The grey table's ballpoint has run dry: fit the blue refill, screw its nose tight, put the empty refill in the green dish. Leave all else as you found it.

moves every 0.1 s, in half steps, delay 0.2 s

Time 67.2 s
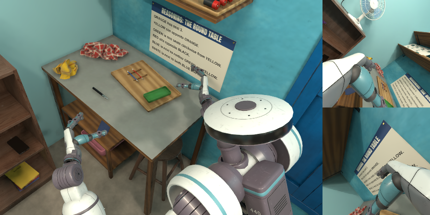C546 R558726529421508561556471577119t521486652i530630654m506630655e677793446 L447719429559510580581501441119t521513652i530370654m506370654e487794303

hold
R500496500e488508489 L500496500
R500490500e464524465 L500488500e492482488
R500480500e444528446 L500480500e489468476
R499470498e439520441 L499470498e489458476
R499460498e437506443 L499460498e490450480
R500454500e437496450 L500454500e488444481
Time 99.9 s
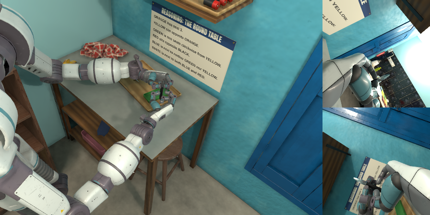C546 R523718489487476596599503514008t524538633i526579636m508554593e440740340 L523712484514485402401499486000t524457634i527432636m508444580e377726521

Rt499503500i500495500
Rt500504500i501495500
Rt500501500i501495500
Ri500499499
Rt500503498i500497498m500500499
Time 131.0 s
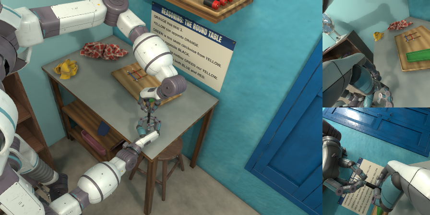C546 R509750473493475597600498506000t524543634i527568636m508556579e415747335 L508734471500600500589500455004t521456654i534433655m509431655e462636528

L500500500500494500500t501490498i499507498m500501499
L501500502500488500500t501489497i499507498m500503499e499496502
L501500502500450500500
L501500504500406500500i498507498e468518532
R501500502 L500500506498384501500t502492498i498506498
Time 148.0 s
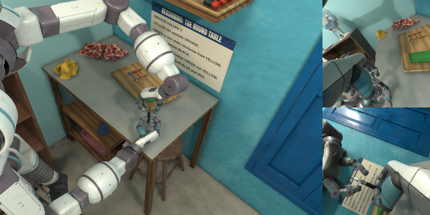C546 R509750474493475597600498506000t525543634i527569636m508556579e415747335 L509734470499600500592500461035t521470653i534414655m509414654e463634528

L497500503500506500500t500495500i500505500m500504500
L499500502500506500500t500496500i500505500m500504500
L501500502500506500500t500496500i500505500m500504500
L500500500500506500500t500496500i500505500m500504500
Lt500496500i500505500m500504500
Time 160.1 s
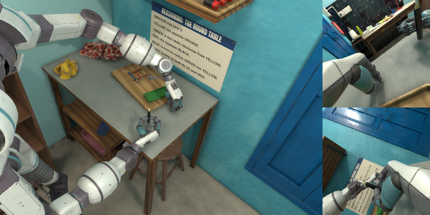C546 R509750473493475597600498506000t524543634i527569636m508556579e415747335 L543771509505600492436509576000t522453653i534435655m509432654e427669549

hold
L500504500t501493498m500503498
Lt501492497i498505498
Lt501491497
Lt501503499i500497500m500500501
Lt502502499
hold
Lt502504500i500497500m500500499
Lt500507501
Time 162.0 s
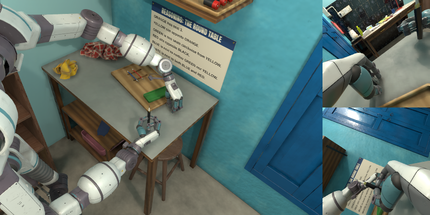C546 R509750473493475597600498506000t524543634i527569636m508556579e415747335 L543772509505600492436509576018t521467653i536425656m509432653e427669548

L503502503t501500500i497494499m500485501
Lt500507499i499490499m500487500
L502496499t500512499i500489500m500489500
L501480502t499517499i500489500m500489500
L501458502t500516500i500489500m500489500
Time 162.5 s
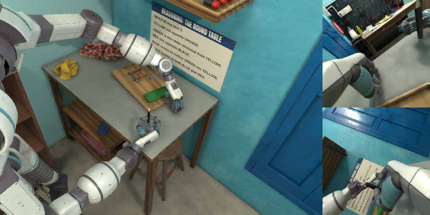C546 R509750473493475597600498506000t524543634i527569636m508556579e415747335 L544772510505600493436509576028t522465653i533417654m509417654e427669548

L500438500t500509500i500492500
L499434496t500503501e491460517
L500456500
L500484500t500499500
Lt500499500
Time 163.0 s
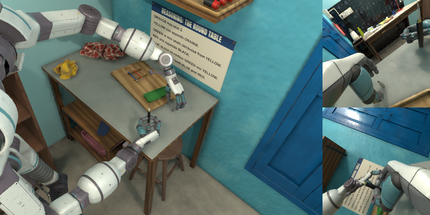C546 R509749474493475597600497506000t524543634i527569636m508556579e416747335 L544760510505600493436509576061t522484653i534402654m509402654e425663552

hold
hold
hold
Lt500501500i500498500
Lt500507501i498490502m499511496
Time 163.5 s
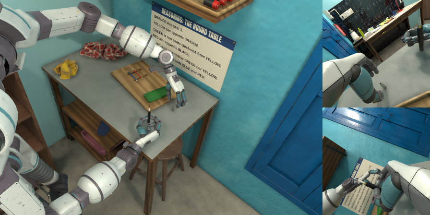C546 R509749474493475597600498506000t524543634i527569636m508556579e416747335 L544758510505600492436509576060t521483653i534402655m509402654e425662552

Lt500518501i494479501m498532476
Lt500526499i493475499m499540453
Li493480497m501529447
Lt500515498i493489497
Lm501502486
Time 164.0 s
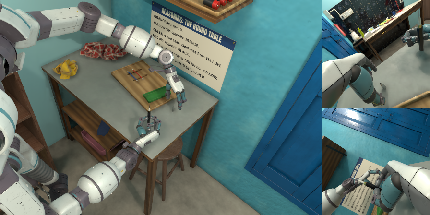C546 R509750474493475597600498506000t524543634i527569636m508556579e415747335 L544758510505600492436509576071t521499654i529382656m507434630e425662552

Lm500501495
hold
hold
L500478500t500493502i500502501
L498456499t500489502i500505502
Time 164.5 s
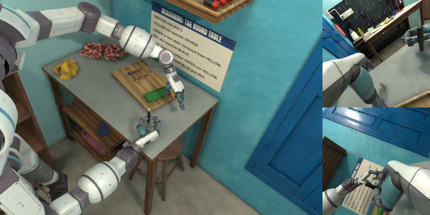C546 R509750473493475597600498506000t524543634i527569636m508556579e415747335 L544758510505600492436509576085t521513652i522370653m508446593e425662552

L489432493503502497500t500487501i500508502
L475428487510504493500t500488500i500510501e469448528
L453434476521508486500t500491500i500509500e451436538
L432448466529512479500t500491500i500507499e437438540
L420468461532516476500t500490500i500507499e433450534
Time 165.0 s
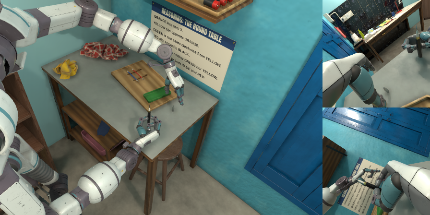C546 R509750474493475597600498506000t524543634i527569636m508556579e416747335 L542748509506600494437508577068t521501654i522379655m508446593e420654556

L422474463530516474500t500489500i500509500e439454526
L423482464530516474500t500490500i500510500e440468522
L423486464529518473500t500491500i500511500e432494518
L423488466529520473500t500492500i500511500e426510518
L419484468528520469500t500492500i500511500
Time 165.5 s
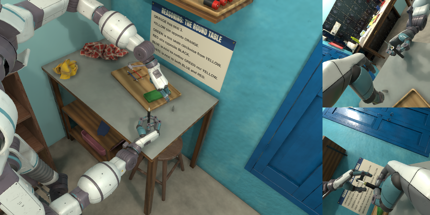C546 R509749473493475597600497506000t524543634i527569636m508556579e416747335 L523737501530593521448498585044t521485654i522394655m508446593e404641564

L417486466530522468500t500491500i500511500
L418484464529522464500t500501500i500502500
L422486463527522463500t500502500i500501500
L432492453518522463500t500500499i500503500
L448492443512520463500t500495500i500506500
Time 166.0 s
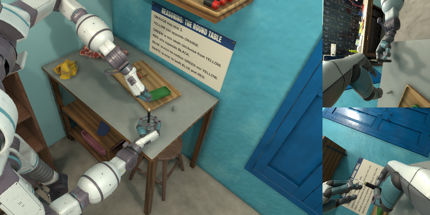C546 R509749474493475597600497506000t524543634i527569636m508556579e416747335 L503732492560572534462487592025t521474654i522409655m508446593e384645568

L470496434503514468500
L497500428492508473500t500499500i500502500
L516504433486504479500t500496499i501505499m500500499
L522508448487502485500t500498500i500501500m501500500
L522508468493502492500
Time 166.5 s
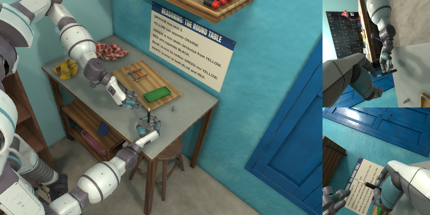C546 R509749473493475597600497506000t524543634i527569636m508556579e416747335 L493729476582549529472491595022t521472653i522413655m508446593e376653567

L519510488496502495500m500500501
L516506499i500499500
L507504502500500500500
hold
hold
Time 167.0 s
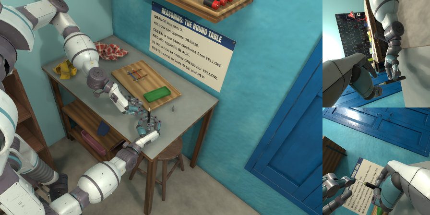C546 R509749474493475597600498506000t524543634i527569636m508556579e416747335 L498730468586544525472500596019t522470653i522414655m509446593e381661565

L500500500
L511506503t500496500i500504500e510498499
L529514506t500494500i500505500e522506496
L540518509i501505500e525512495
L538522508t500495500i501506500
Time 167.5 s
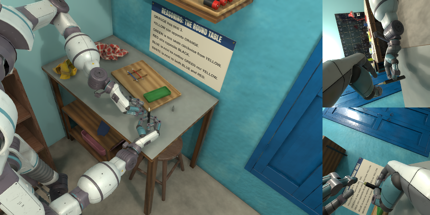C546 R509749473493475597600497506000t524543634i527569636m508556579e415747335 L500731468586544525472500596017t522468653i523416655m508446593e382661565

L527512507t500495500i501505500
L513504502i500505500
Lt499495500i500505500
Lt499495500i500505500
Lt500495500i501505500
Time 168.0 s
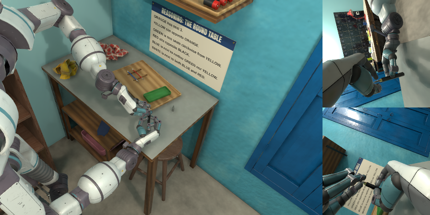C546 R509750474493475597600498506000t524543634i527569636m508556579e416747335 L507735470586544525472500596005t522461653i524423655m508446593e386664564

Lt500495500i501506500
Lt500495500i501505500
Lt500495500i500506500
Lt500499499i500502499
Lt501496498i501506498m500500498
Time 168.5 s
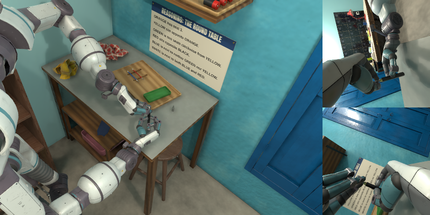C546 R509750473493475597600498506000t524543634i527569636m508556579e415747335 L507735470586544525472500596000t521454654i525430655m508446593e387664564

Lt501492497i502509496m500501496
Lt501488496i501507496
Lm500500496
Lt501489497i502510497m500500496
Li502511497m500500496
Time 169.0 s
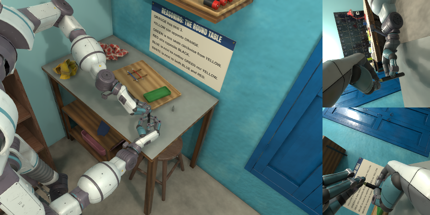C546 R509750474493475597600498506000t524543634i527569636m508556579e415747335 L507735470586544525472500596000t522452653i525432655m508447589e386664564

Li502512497m500500496
Lt500492498i501510497m500500496
L500492500m500500496
L500476500t501492498m500500496
L500454500m500499497
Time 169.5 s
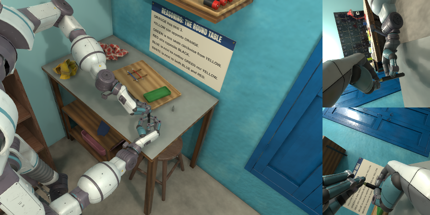C546 R509750474493475597600498506000t523543634i527568636m508556579e415747335 L507735470586544525472500596000t521452653i525432655m508446583e386664564

L499432498
L501412496m500498499
L501398498e495444512
L505404511498498507500e495438512
L513424531494494516500e495434512
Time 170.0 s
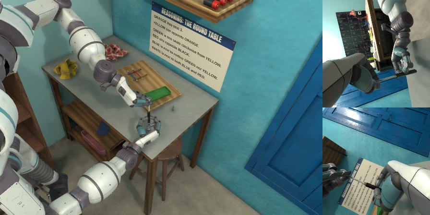C546 R509750474493475597600498506000t523543634i527568636m508556579e415747335 L507718470586544525472500596000t521452653i525432655m508445579e385657566

L519458549490492528500t501490497i502511496
L524488562487488535500
L529518569487488539500
L529532571485488540500t502490497
L530530573482486539500
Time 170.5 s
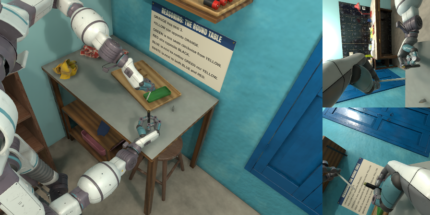C546 R509749473493475597600497506000t523543634i527568636m508556579e416747335 L510706481573563527466500594000t520452653i525434655m508444579e384641568

L527530571482486539500
L527532571482486539500
L528532573480486539500
L530536579479486542500e538506493
L534540588476486545500
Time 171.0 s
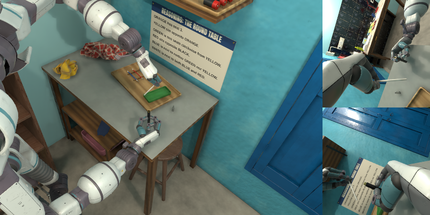C546 R509750473493475597600498506000t523543634i527568636m508556579e415747335 L517716500544587522455500589000t520452653i525434655m508444579e389634568

L537546596472484548500t503489497i501508497
Rt502510496 L538546599471482548500
L537546596470484546500
L535548590471484542500
L531552585473484537500e589540463
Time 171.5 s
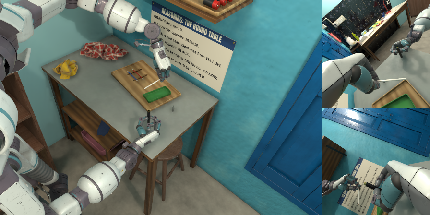C546 R509750474494475597600498506000t524542634i527568636m508556579e415747335 L524727523503600502443500582000t520452653i525434655m508444579e403638565

L527562576476486532500e591546454
L522568567479490527500t504490497e592556446
L513578544487494519500e576558448
L506586521495496510500e552554457
L502574508
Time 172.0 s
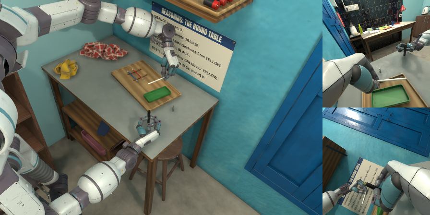C546 R509750474494475597600498506000t524542634i527568636m508556579e415747335 L530742542475594476435501576000t521452653i525434655m508444579e426651554

L501554502
L500528500
hold
hold
hold
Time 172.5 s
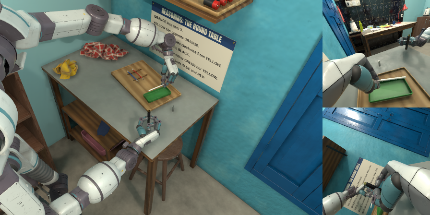C546 R509749473493475597600498506000t524542634i527568636m508556579e415747335 L530756543472593475434501575000t521451653i525434655m508444579e435662546

L498522501
L497542503
L496552501501502502500
L499544502t502493498i501507498m500500499
L501534502t502494498i501505498
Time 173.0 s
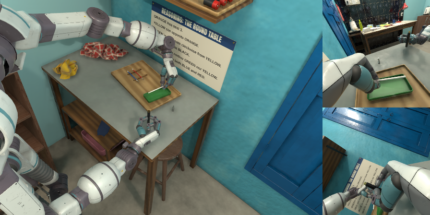C546 R509750473493475597600498506000t524542634i527568636m508556579e415747335 L530762544472593475434500575000t522451653i525434654m508444579e436664545

L498528501t502496499i501504499m500500501
L499514498
Lm500501502
Lt501497499i500504499m500501503
hold
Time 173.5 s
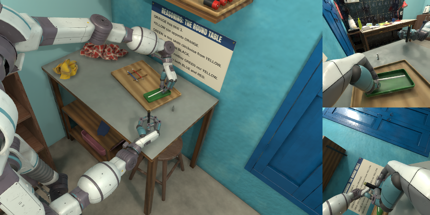C546 R509750473493475597600498506000t524542634i527568636m508556579e415747335 L530769544472593476434500576000t523451653i525434655m508444580e440670540

Lm500500503
L501504502
L501506502
L500508500
L500506500
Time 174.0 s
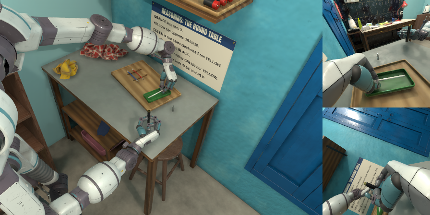C546 R509750473493475597600498506000t524542634i527568636m508556579e415747335 L530769544472593476435500576000t523451653i525434655m508445583e440670540

L500500500t500495499
Li501505499m500500499
hold
L500500500
hold
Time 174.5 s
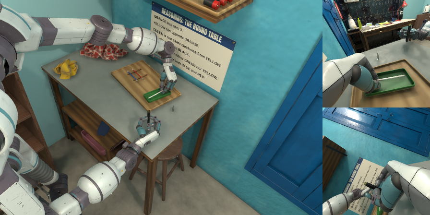C546 R509750473493475597600498506000t524542634i527568636m508556579e415747335 L530770544472593476435500576000t523451653i525434655m508445583e440671539

hold
Lt500496499i500503499
Lt500499500i500501500
Lt500501500i500499500
hold
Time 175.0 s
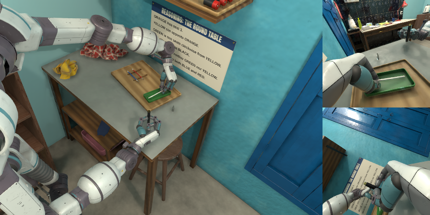C546 R509750473493475597600498506000t524542634i527568636m508556579e415747335 L530770544472593476434500576000t522451653i525434655m508445583e440671539

Lt500501500i500499500
Lt500502500i500499500
Lt500505500i500496500
Lt500509500i499492500m500501504
Lt499512499i499492499m500501507
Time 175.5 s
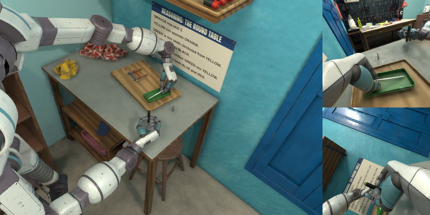C546 R509750473493475597600498506000t524542634i527568636m508556579e415747335 L530770544472593476434500576000t522453653i525432656m508445583e440671539

Lt499510499m500500507
Lt498507500m500500503
Lt499502500m500500504
Lm500500503
Lt500496500i500501500m500500502
Lt500493499i500505499m500500497
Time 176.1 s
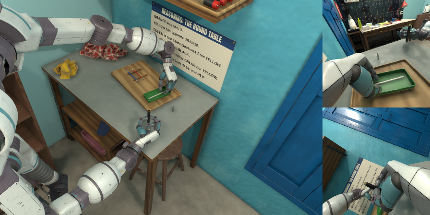C546 R509750473493475597600498506000t524542634i527568636m508556579e415747335 L530770544472593476434500576008t521464652i524425654m508446590e440671539

Lt501491499i501507498
Li501506498m500500496
R500500500 Lt500505502i499494502m500500499
L500496500t499505502m500500503
L500488500i499493502m500500503
